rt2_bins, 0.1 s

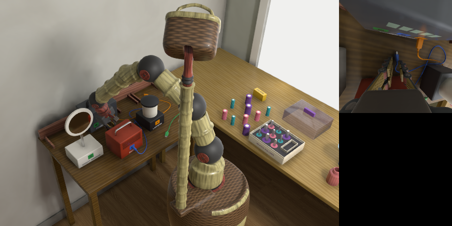R 593 180 812, 10 -29 -95, 33 -89 31, 18. Base. Camera -783 827 2221, 61 -45 -65, -58 -81 2

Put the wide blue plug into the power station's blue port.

0 128 127 128 128 128 128 220 128 128 128
